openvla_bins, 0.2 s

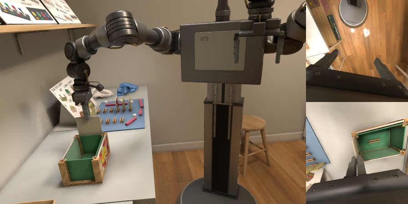R -295 64 980, 7 94 34, 4 34 -94, 5. L 333 -137 703, 7 94 34, 91 8 -41, 110. Base. Camera 576, -8 -94 -34

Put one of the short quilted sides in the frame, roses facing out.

130 146 135 128 128 128 0 128 128 128 128 128 128 255 128 128 128
